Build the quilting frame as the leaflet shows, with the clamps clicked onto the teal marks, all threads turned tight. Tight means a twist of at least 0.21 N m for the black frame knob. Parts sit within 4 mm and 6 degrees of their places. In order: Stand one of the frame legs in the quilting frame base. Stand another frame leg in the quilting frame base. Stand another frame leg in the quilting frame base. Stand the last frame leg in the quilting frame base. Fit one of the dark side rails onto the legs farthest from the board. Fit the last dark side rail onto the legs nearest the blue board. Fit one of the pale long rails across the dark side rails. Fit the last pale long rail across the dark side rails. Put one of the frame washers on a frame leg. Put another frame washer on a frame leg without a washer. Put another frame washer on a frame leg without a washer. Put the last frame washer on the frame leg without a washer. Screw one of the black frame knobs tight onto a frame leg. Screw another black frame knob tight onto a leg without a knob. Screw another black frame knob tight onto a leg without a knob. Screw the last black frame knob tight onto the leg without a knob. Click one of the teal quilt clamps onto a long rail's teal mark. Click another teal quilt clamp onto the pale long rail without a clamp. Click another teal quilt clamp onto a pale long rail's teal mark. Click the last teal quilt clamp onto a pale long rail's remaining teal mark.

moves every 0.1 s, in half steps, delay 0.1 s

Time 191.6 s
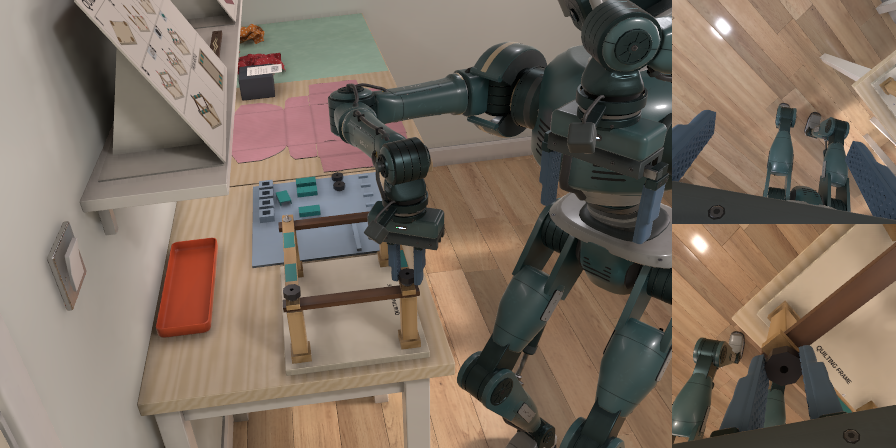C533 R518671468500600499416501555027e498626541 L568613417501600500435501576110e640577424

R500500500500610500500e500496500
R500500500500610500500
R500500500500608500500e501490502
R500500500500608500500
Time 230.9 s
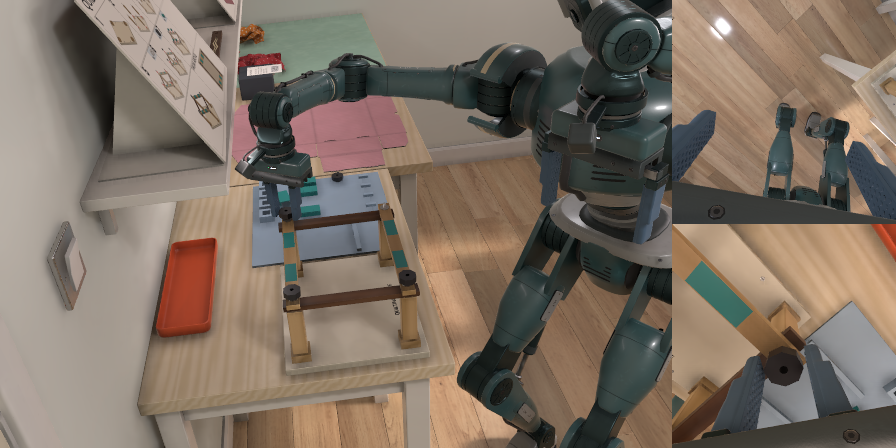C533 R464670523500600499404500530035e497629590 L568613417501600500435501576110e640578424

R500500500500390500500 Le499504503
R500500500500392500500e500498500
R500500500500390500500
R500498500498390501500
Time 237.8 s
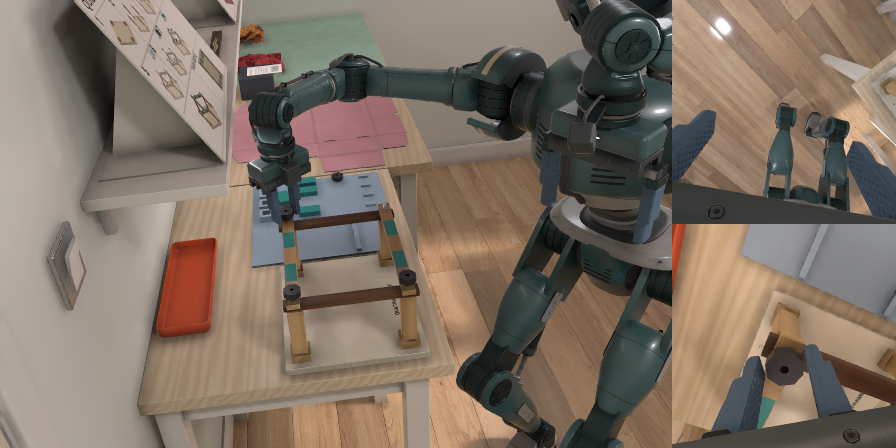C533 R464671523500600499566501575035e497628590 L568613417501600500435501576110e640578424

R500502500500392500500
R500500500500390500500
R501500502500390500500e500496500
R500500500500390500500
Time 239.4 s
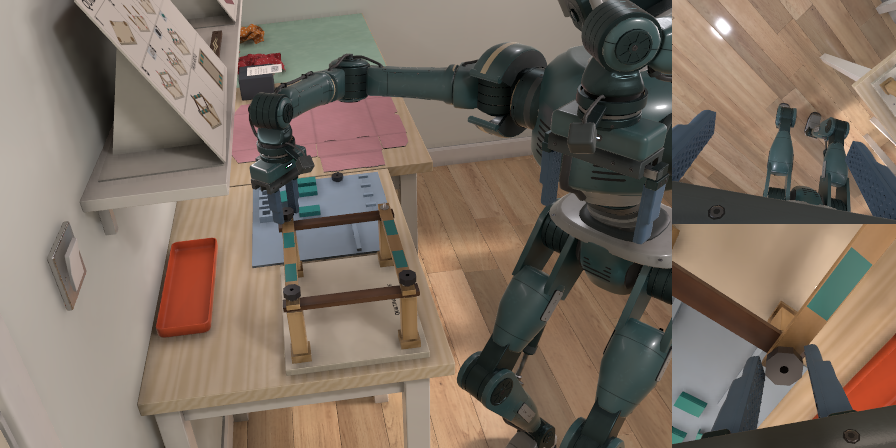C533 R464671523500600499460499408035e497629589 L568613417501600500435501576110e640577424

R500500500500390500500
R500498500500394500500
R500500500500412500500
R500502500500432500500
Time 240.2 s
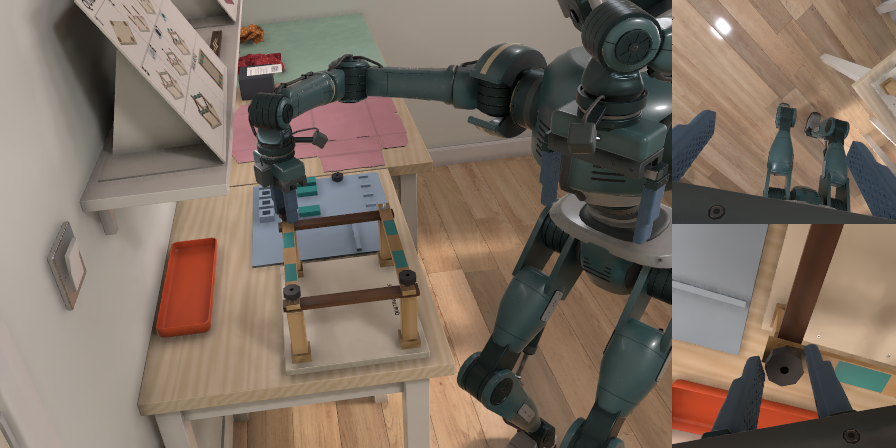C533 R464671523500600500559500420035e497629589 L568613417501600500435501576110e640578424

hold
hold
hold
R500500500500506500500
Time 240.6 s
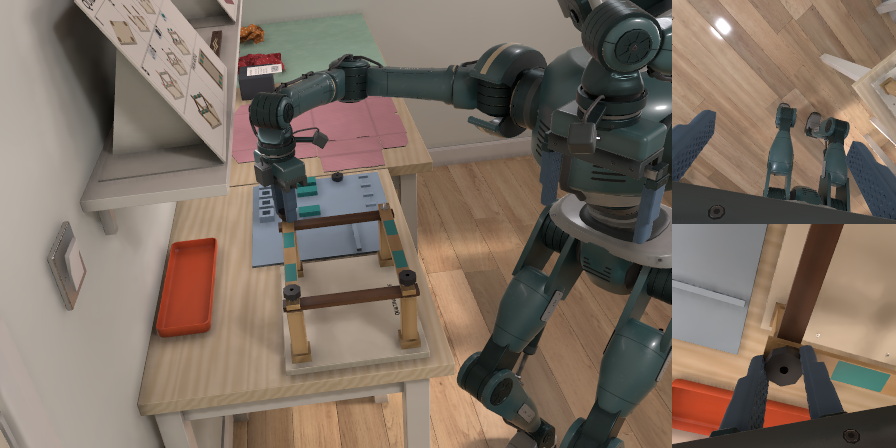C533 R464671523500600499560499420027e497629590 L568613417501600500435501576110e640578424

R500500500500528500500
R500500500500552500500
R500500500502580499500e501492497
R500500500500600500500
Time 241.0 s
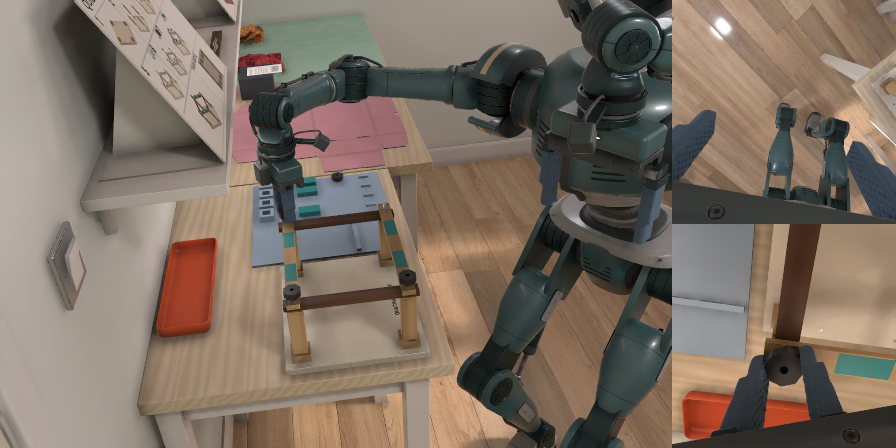C533 R464671523500600499534499406027e497629590 L568613417501600500435501576110e640578424

R500500500500608500500
R500500500500608500500
R500500500500608500500
R500500500500610500500e500496500
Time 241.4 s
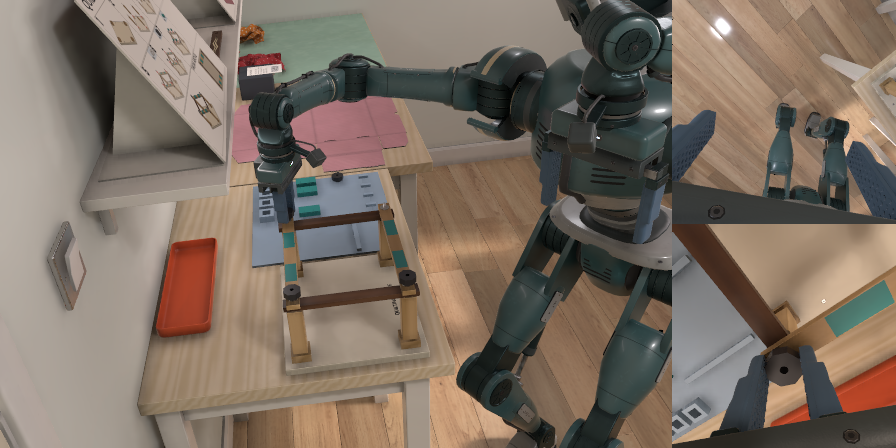C533 R464671523500600499464499407027e497629590 L568613417501600500435501576110e640579424

R500500500500610500500
R500500500500610500500
R500500500500610500500
R500500500500610500500e501498502
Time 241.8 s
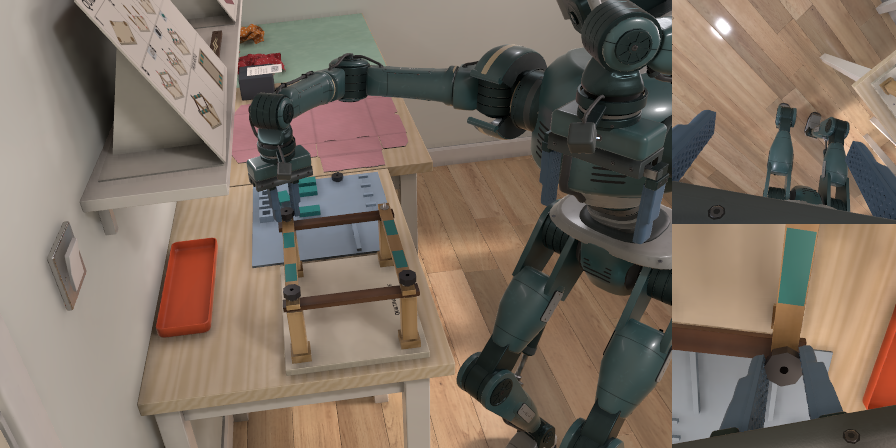C533 R464671523500600500407500464027e497629589 L568613417501600500435501576110e640578424

R500500500500610500500
R500500500500604500500
R498500501500578500500
R500500500500550500500
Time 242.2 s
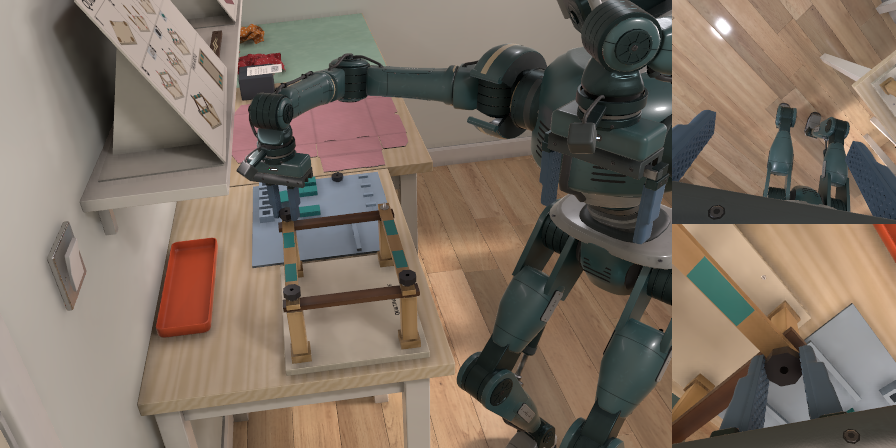C533 R464671523500600499410500544027e497629589 L568613417501600500435501576110e640578424

R500500500500538500500
R500500500500536500500e501494502
R500500500500536500500
R500500500501542502500
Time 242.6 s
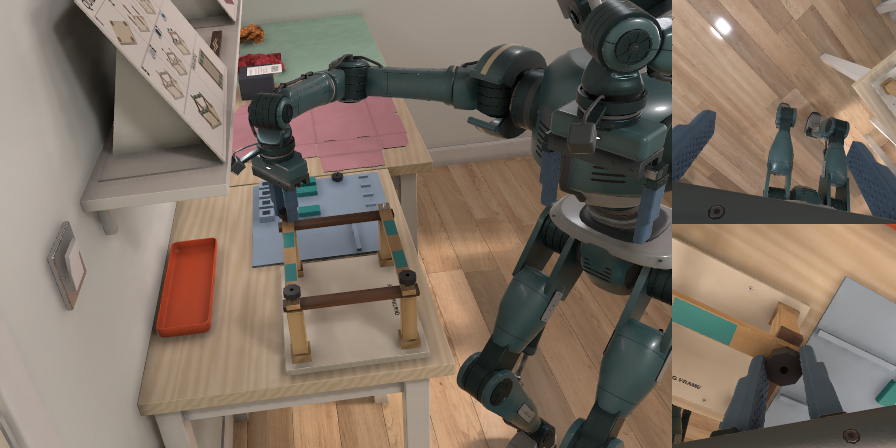C533 R464671523500600499433501574027e497628590 L568613417501600500435501576110e640578424

R500500500501568502500
R498500501500594500500
R498500501500606500500e501498502
R500500500501608502500
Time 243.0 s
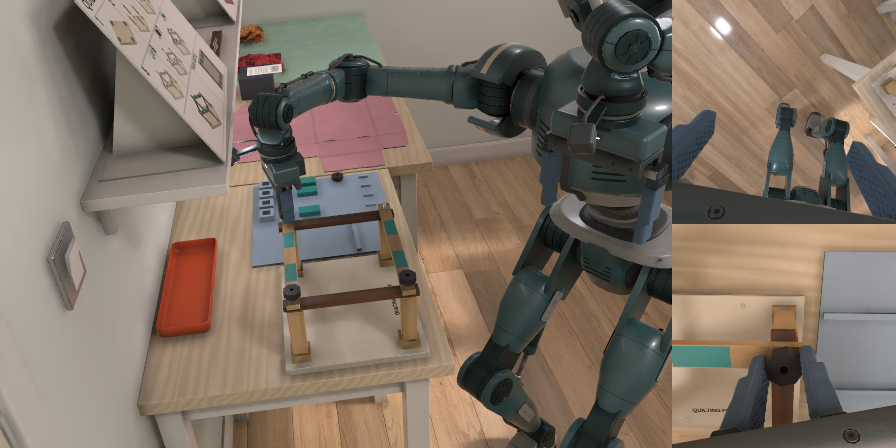C533 R464671523500600499484501599027e497629589 L568613417501600500435501576110e640577424

R500500500501610502500
R498500501500610500500e501496502 Le500502500
R498500501500610500500
R500500500501610502500
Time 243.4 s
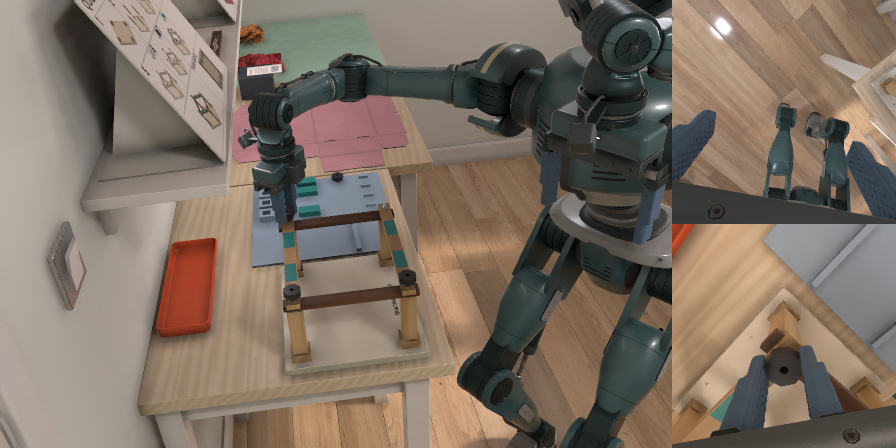C533 R464671522500600499554501584027e497628590 L568613417501600500435501576110e640577424

R500500500501610502500
R500500500500606500500
R498500501500590500500e500494500 Le500502500
R500500500500566500500
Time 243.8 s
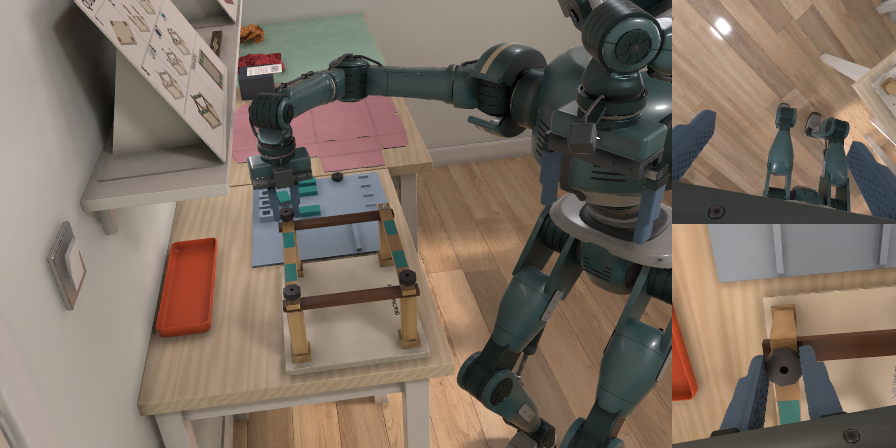C533 R464671522500600499600500508027e497628590 L568613417501600500435501576110e640578424

R500500500500536500500
R500500500500512500500
hold
hold
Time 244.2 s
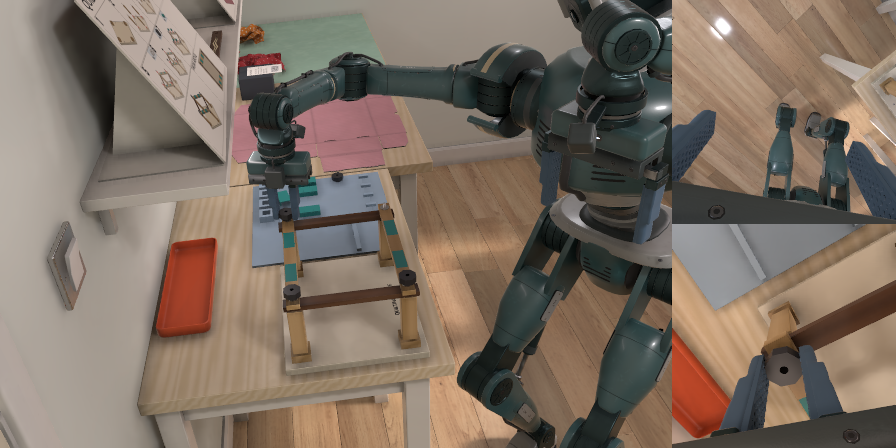C533 R464671523500600499599500485027e497628590 L568613417501600500435501576110e640578424

R500500500500500500510
R500500500500500500508
hold
hold
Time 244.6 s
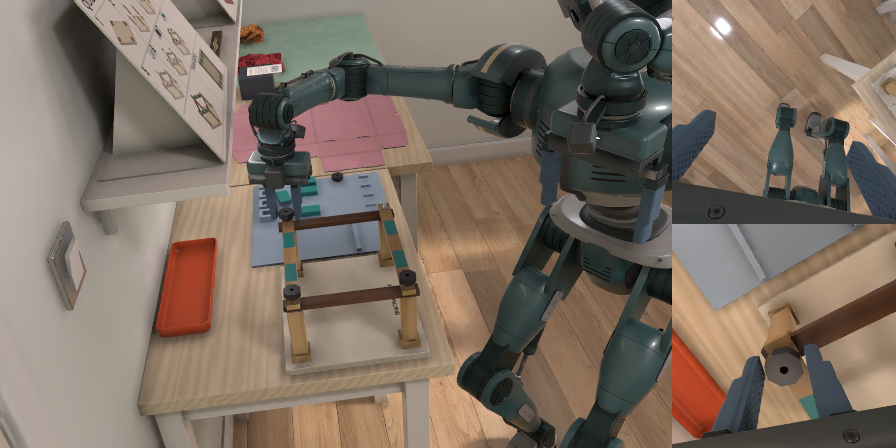C533 R464671523500600499599500485035e497628590 L568613417501600500435501576110e640578424

R500500500500486500500
R500500500500460500500
R500500500500432500500
R500500500500410500500
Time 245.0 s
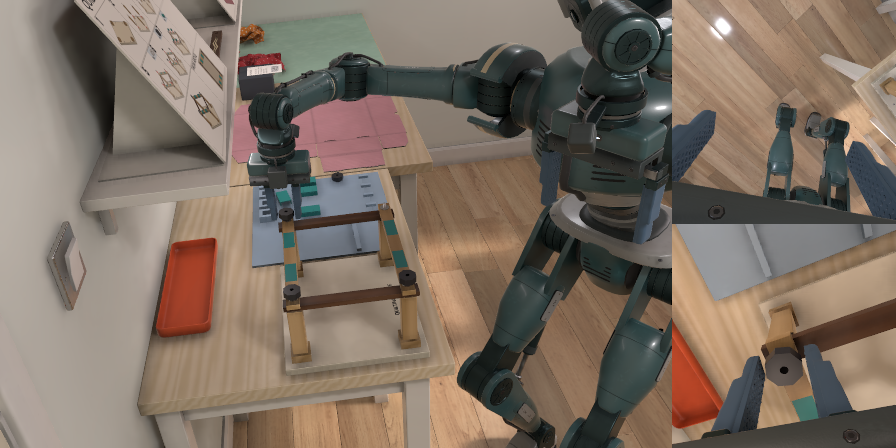C533 R464671523500600499600500506035e497628590 L568613417501600500435501576110e640578424

R500500500500396500500
R500500500500390500500e500496500 Le500502500
R500502500500390500500
R500500500500392500500
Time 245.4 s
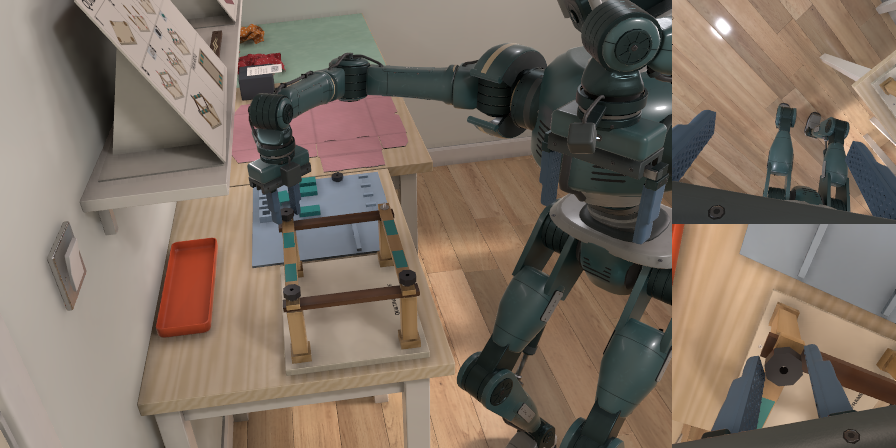C533 R464671523500600499566501575035e497628590 L568613417501600500435501576110e640578424

R500500500500390500500
R500500500500390500500e500498500
R500500500500392500500
R500500500500392500500
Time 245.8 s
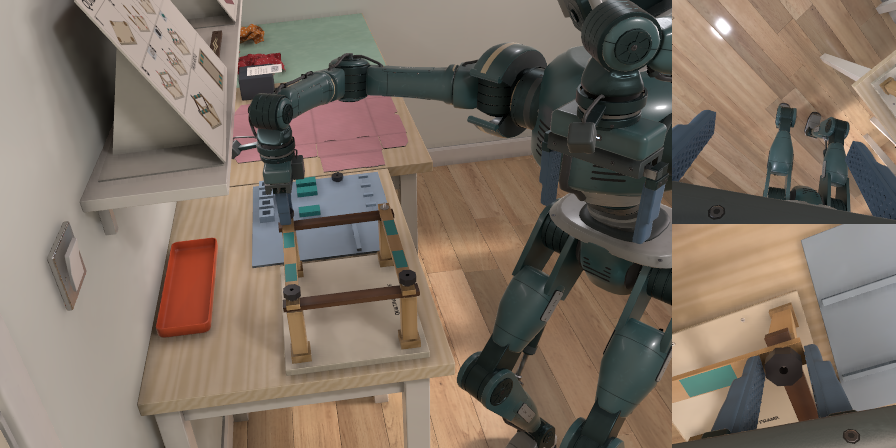C533 R464671523500600499488501599035e497629590 L568613417501600500435501576110e640578424

R500500500500390500500
R500500500500390500500e501496502 Le500502500
R500500500500390500500
R500500500500392500500
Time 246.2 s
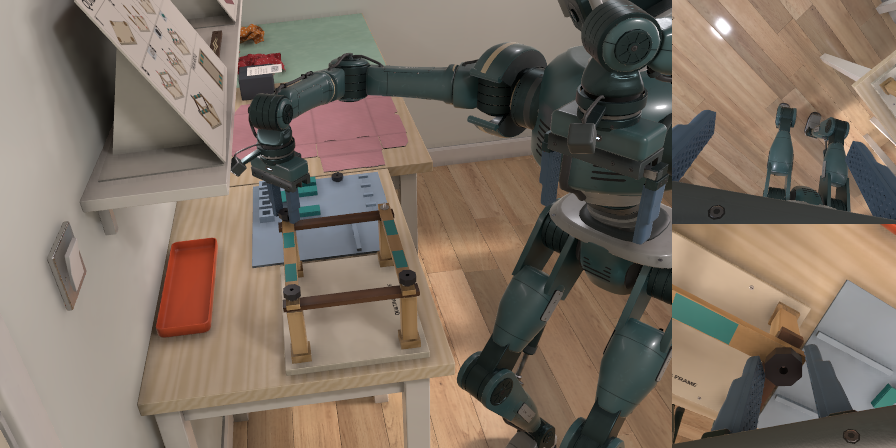C533 R464671523500600499413500549035e497628590 L568613417501600500435501576110e640578423

R500500500500392500500
R500500500500390500500
R500500500500390500500e501496502 Le500502500
R500500500500390500500
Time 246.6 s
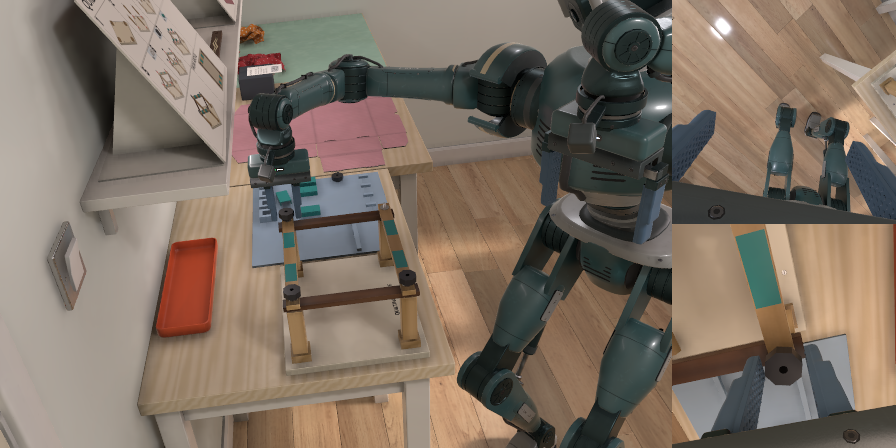C533 R464671522500600499405500468035e497629589 L568613417501600500435501576110e640578423

R500500500500392500500
R500500500500390500500
R500500500500390500500
R500500500500392500500e501496502 Le500502500
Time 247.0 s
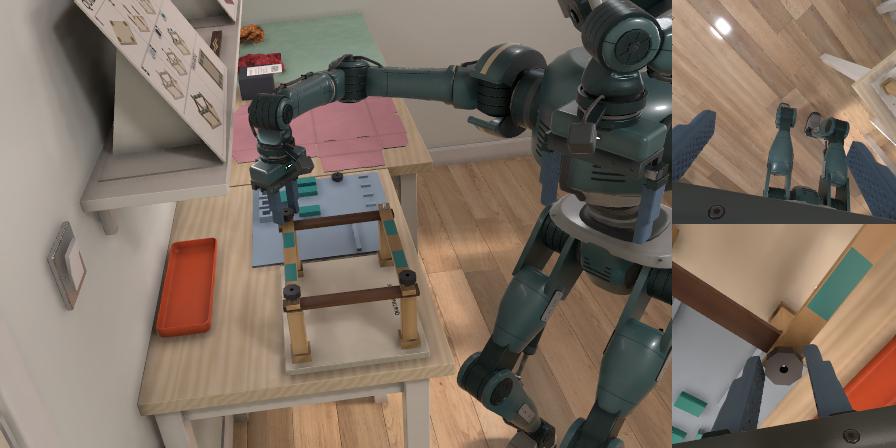C533 R464671523500600500460500408035e497629589 L568613417501600500435501576110e640578423

R500500500498390501500
R500500500498390501500
R500500500500402500500
R500500500500422500500
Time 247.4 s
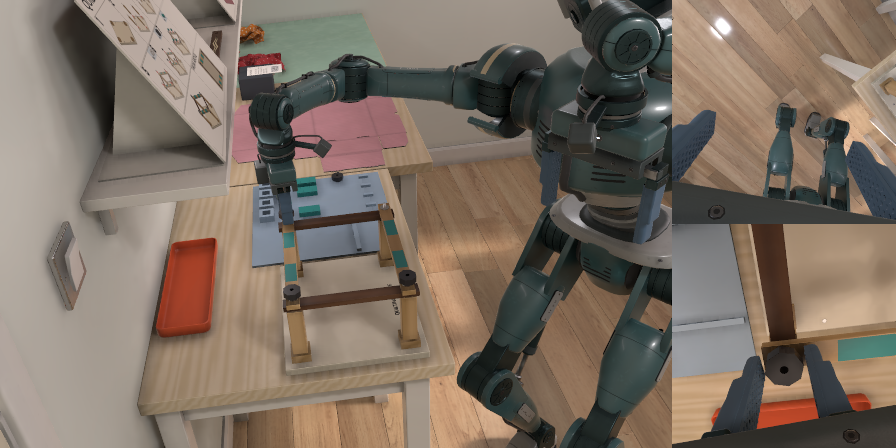C533 R464671523500600499539499408035e497629590 L568613417501600500435501576110e640578423

R500500500500448500500
R500500500500478500500
R500500500500496500500
hold
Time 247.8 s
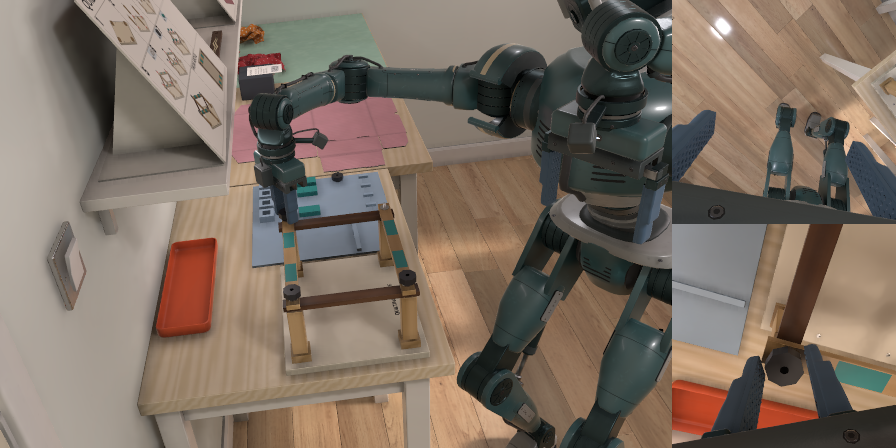C533 R464671523500600499559499419035e497630589 L568613417501600500435501576110e640578423

hold
R500500500500500500465
hold
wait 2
R500500500500514500500
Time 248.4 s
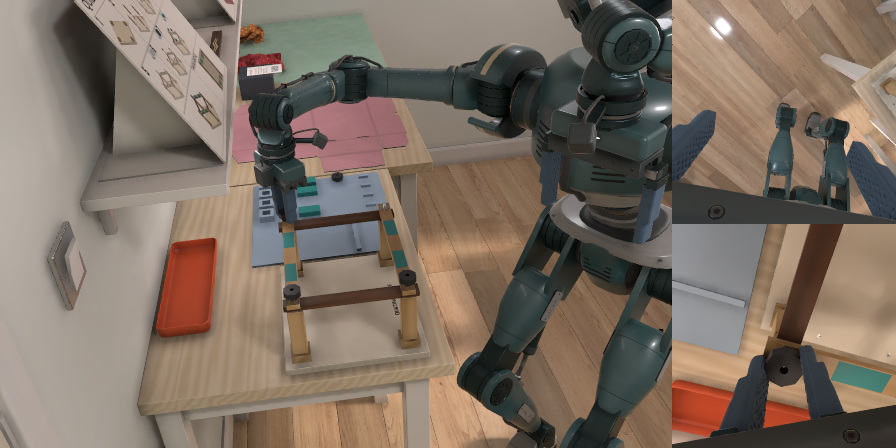C533 R464671523500600499559499419027e497630590 L568613417501600500435501576110e640578423

R500500500500540500500e501492502 Le500502500
R500500500500568500500
R500500500500590500500
R500500500500604500500
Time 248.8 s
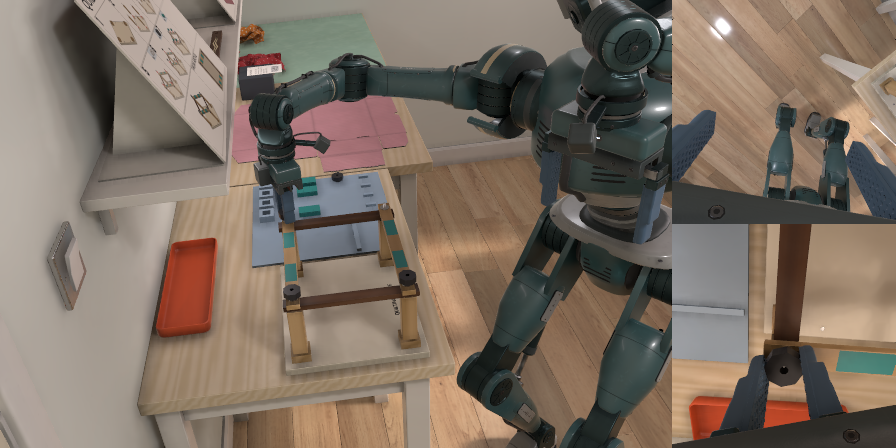C533 R464671523500600499525499403027e497629590 L568613417501600500435501576110e640579423

R500500500500608500500
R500500500500610500500e501498502
R500500500500610500500
R500500500500592500500
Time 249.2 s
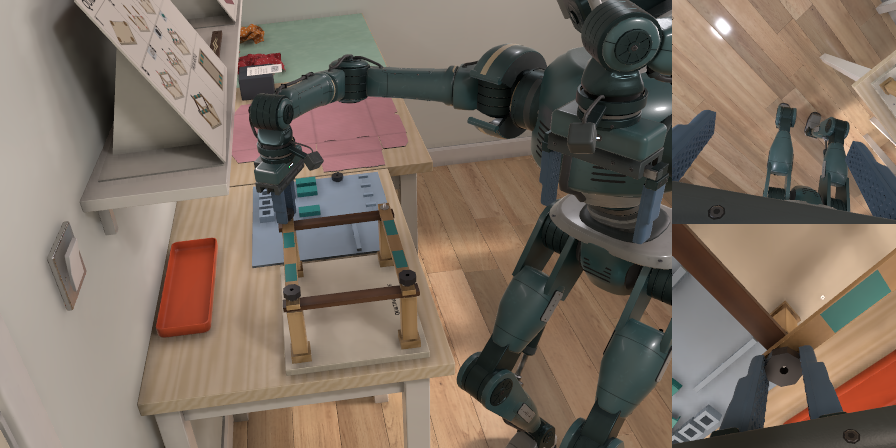C533 R464671523500600499454499411027e497629590 L568613417501600500435501576110e640578423

R500500500500562500500
R500500500500544500500
R500500500500538500500
R500500500500536500500e501492502 Le500502500
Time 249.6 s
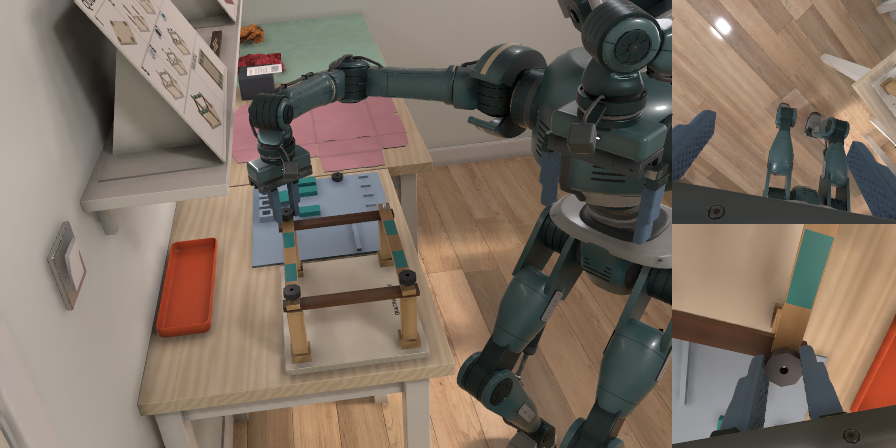C533 R464671523500600499415500447027e497629589 L568613417501600500435501576110e640578423

R500500500500536500500
R500500500500552500500
R500500500500582500500
R500500500500602500500
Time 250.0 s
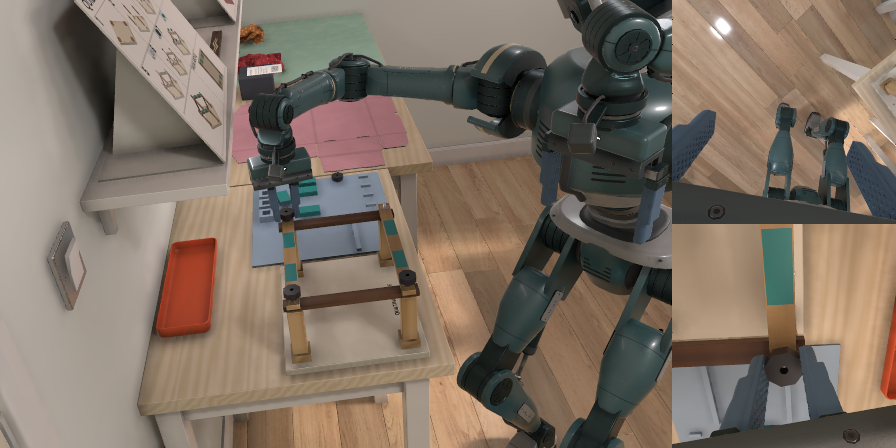C533 R464671523500600499403500477027e497629590 L568613417501600500435501576110e640579423

R500500500500608500500
R500500500500610500500e501498502
R500500500500610500500
R498500501500610500500
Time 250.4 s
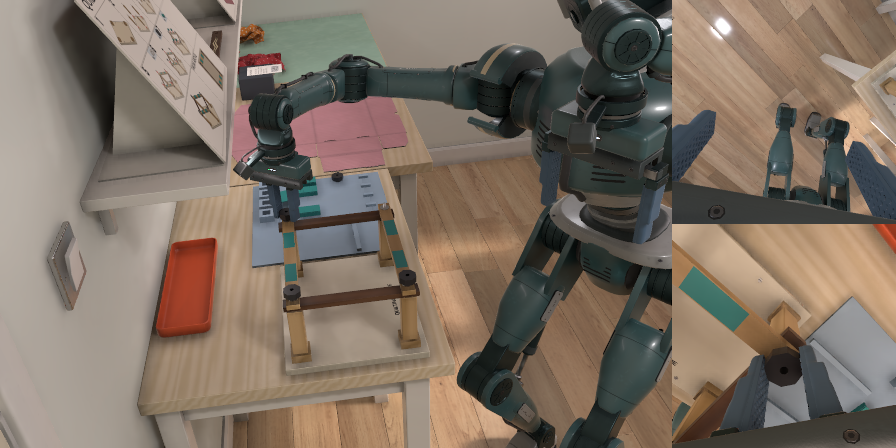C533 R464671523500600499416500554027e497629590 L568613417501600500435501576110e640578423

R498500501500610500500e500498500
R500500500500610500500
R500500500501610502500
R500500500501608502500e500496500 Le500502500
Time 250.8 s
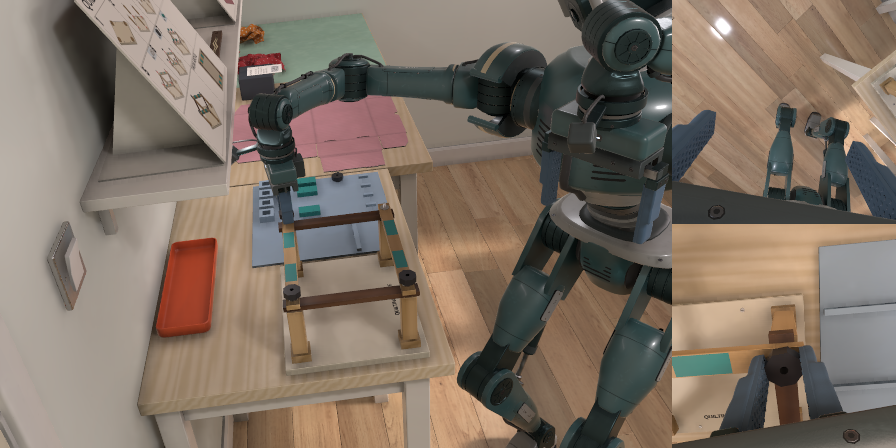C533 R464671523500600499485501599027e497629590 L568613417501600500435501576110e640578423

R500500500500608500500
R498500501500594500500
R498500501500564500500
R500500500500544500500
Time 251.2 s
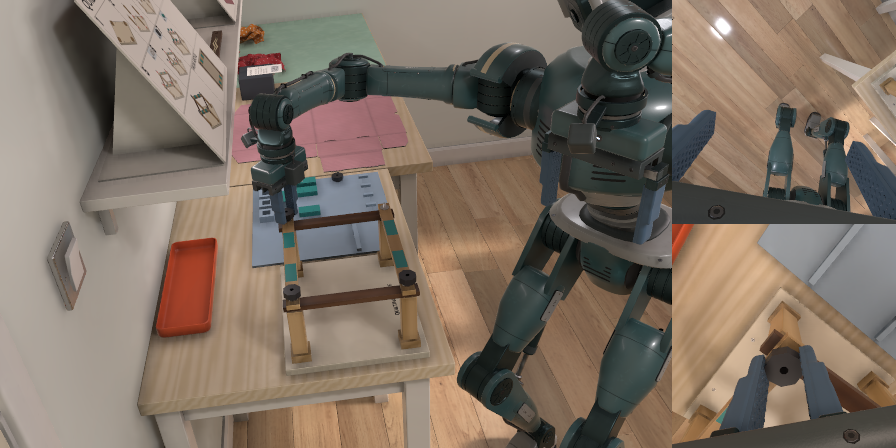C533 R464671522500600499559501581027e497629590 L568613417501600500435501576110e640578423

R500500500501536502500
R500500500500536500500
R500500500500536500500
R500500500500552500500e500494500 Le500502500
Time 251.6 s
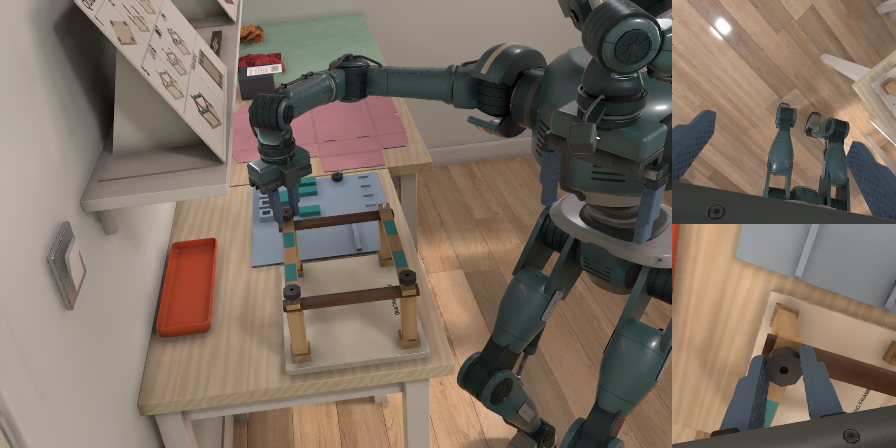C533 R464671522500600499581501559027e497629590 L568613417501600500435501576110e640578423

R500500500500582500500
R500500500500592500500
R500500500500578500500
R500500500500552500500
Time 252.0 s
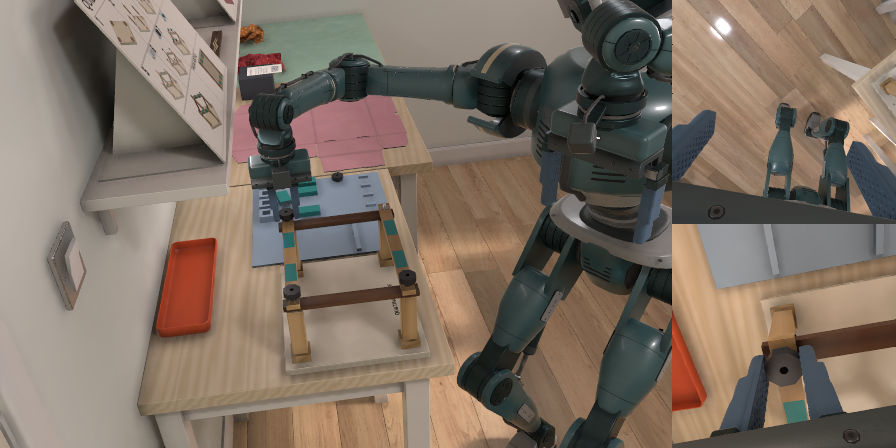C533 R464671523500600499600500501027e497629590 L568613417501600500435501576110e640579423

hold
R500500500500504500500
hold
hold
R500500500500500500510
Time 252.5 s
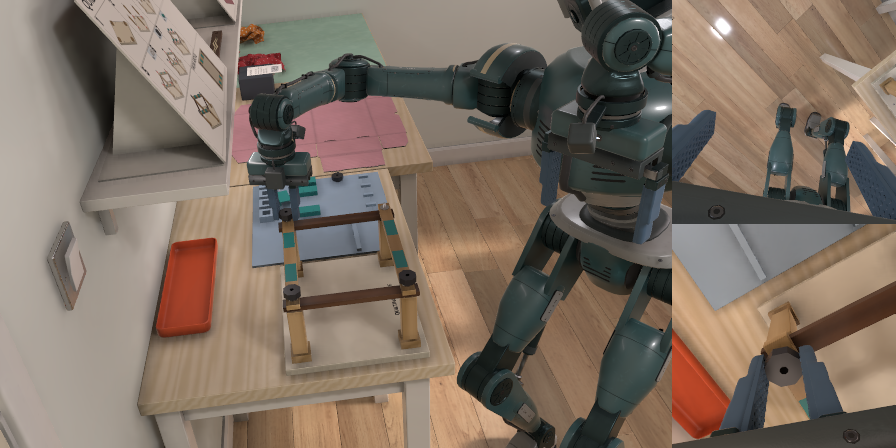C533 R464671523500600499599500485027e497629590 L568613417501600500435501576110e640578423

R500500500500500500508
hold
hold
R500500500500486500500
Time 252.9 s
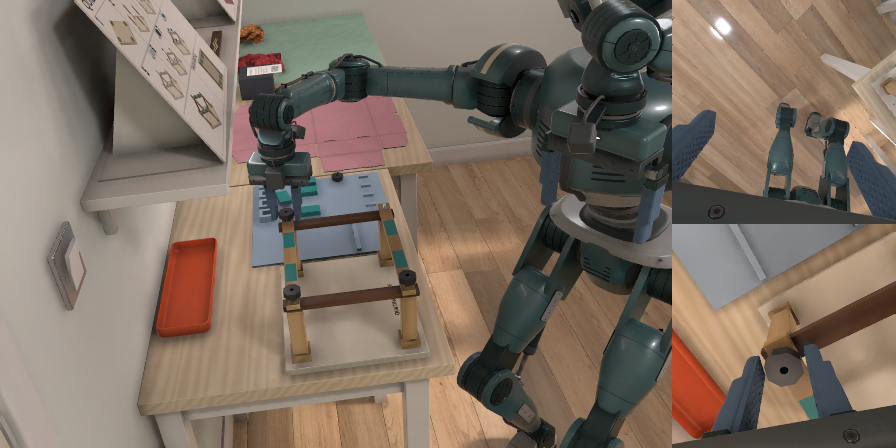C533 R464671523500600499599500485035e497629590 L568613417501600500435501576110e640578423

R500500500500462500500
R500500500500434500500e500496500
R500500500500408500500
R500500500500394500500
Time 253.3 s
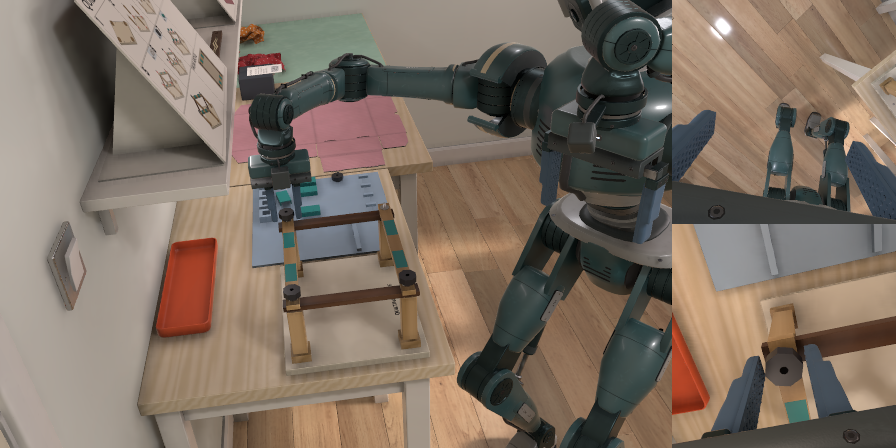C533 R464671522500600499597500523035e497629590 L568613417501600500435501576110e640578423

R500500500500392500500
R500500500500392500500e500496500 Le500502500
R500500500500390500500 Le499500507
R500500500500390500500
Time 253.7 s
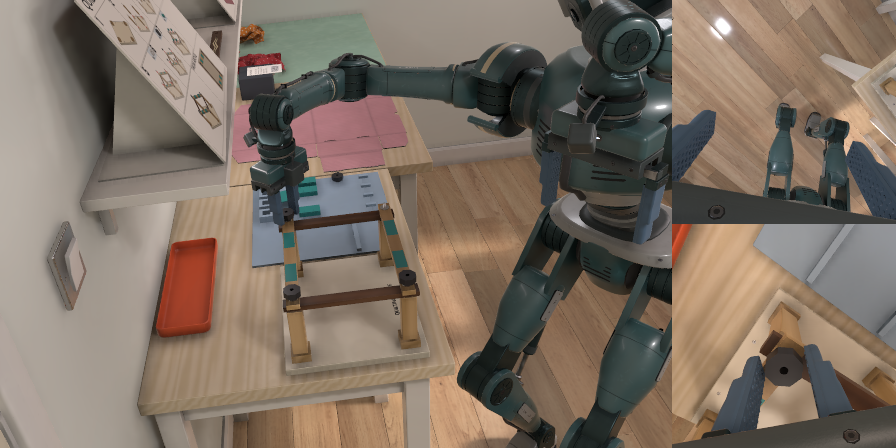C533 R464671523500600499549501587035e497629590 L568613417501600500435501576110e640578423

R500500500500390500500e500500500
R500500500500390500500
R500500500500392500500
R500500500500392500500
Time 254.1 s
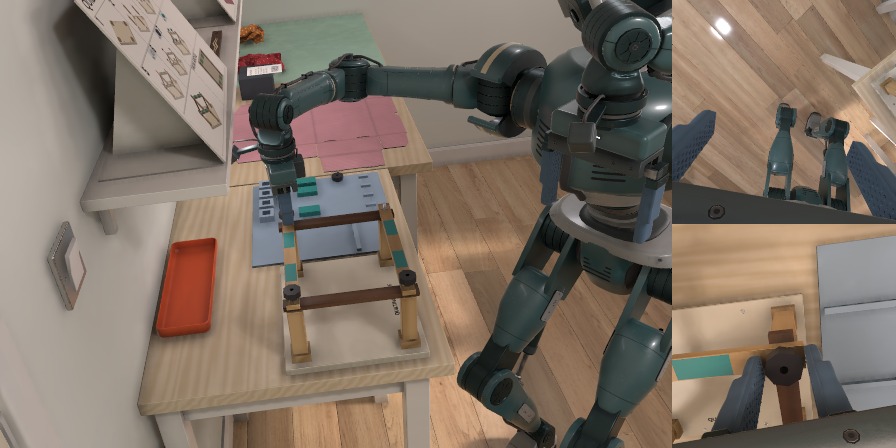C533 R464671523500600499468501595035e497629590 L568613417501600500435501576110e640578424

R500500500500390500500e500494500 Le500502500
R500500500500390500500
R498500501500392500500
R500500500500390500500
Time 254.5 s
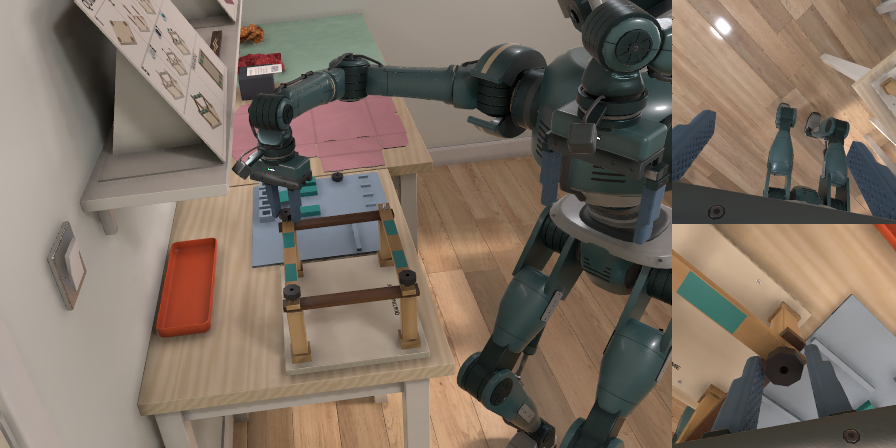C533 R464671523500600499408500540035e497628590 L568613417501600500435501576110e640578424

R500500500500390500500
R500500500500390500500e501498502
R500500500500390500500
R500500500500392500500
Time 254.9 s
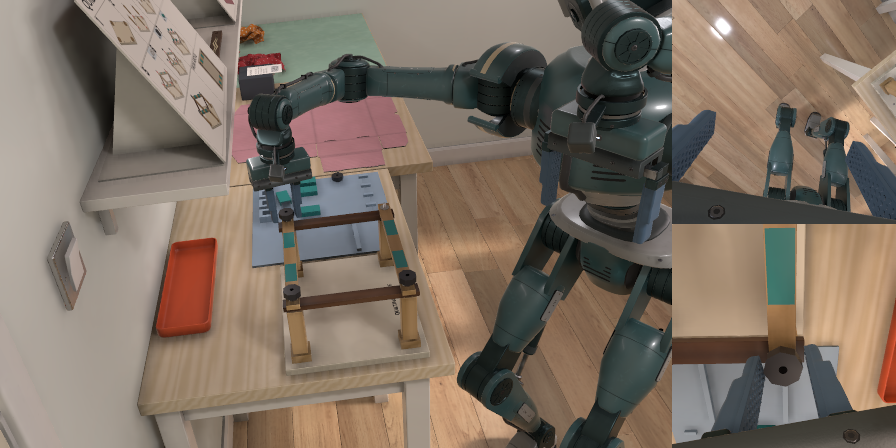C533 R464671523500600499414500449035e497629589 L568613417501600500435501576110e640577423

R500500500500392500500
R500500500498390501500e501496502 Le500502500
R500500500498390501500
R500500500500392500500
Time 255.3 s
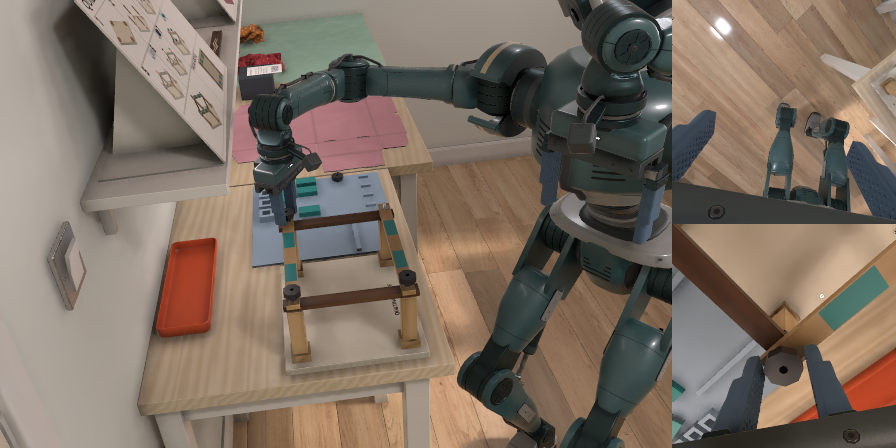C533 R464671523500600499480499402035e497629590 L568613417501600500435501576110e640578423

R500500500500390500500
R500500500500402500500
R500500500500422500500
R500500500500448500500e501494502 Le500502500
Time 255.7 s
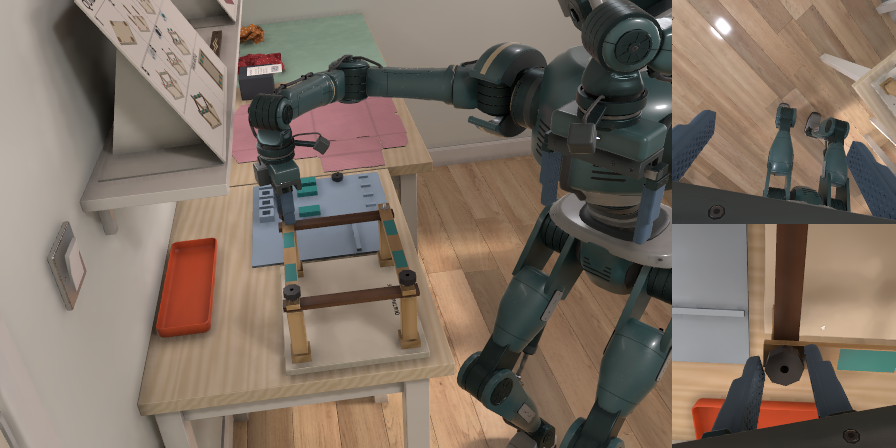C533 R464671523500600499545499411035e497629589 L568613417501600500435501576110e640578423

R500500500500476500500
hold
hold
R500500500500502500465
